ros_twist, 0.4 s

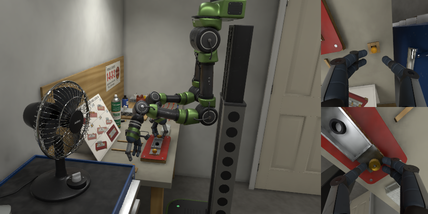R 299 18 50, 0 0 -100, 82 -58 0, 34, tips 0 -26 146, 12 25 147, -12 25 146. L 387 375 85, 0 0 -100, 28 96 0, 34, tips 0 26 145, 12 -25 147, -12 -26 146. Base. Camera 139 1495 700, 10 -95 -30, -99 -12 4

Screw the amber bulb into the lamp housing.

right_twist: {linear: {x: 0.000, y: 0.001, z: 0.001}, angular: {x: 0.00, y: 0.00, z: 0.00}}
right_gripper: {position: 0.029}
right_thumb: {thumb_x: 0.000, thumb_y: 0.010, thumb_z: 0.000}
right_index: {index_x: 0.000, index_y: -0.010, index_z: 0.000}
right_middle: {middle_x: 0.000, middle_y: -0.009, middle_z: 0.000}
left_twist: {linear: {x: 0.000, y: 0.000, z: 0.000}, angular: {x: 0.00, y: 0.00, z: 0.00}}
left_gripper: {position: 0.034}
left_thumb: {thumb_x: 0.000, thumb_y: 0.000, thumb_z: 0.000}
left_index: {index_x: 0.000, index_y: 0.000, index_z: 0.000}
left_middle: {middle_x: 0.000, middle_y: 0.000, middle_z: 0.000}
cmd_vel: {linear: {x: 0.000, y: 0.000}, angular: {z: 0.000}}
